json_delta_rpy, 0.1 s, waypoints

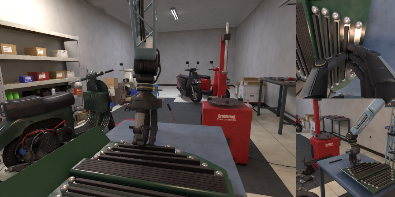R 630 -83 879, 4 26 -97, -13 -96 -26, 4, tips 0 -9 173, 30 12 178, 0 19 178, -30 12 178. Camera 524 501 1142, 14 -97 -18, -99 -13 -2

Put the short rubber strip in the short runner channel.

{"arm": {"position": {"x": 0.4, "y": -0.8, "z": 6.4}, "rotation": {"roll": -0.2, "pitch": 0.0, "yaw": 0.5}, "thumb": {"thumb_x": 0.0, "thumb_y": 0.3, "thumb_z": 0.3}, "index": {"index_x": 0.0, "index_y": -0.5, "index_z": -0.2}, "middle": {"middle_x": 0.0, "middle_y": -0.1, "middle_z": 0.1}, "ring": {"ring_x": 0.0, "ring_y": -0.5, "ring_z": -0.2}}}
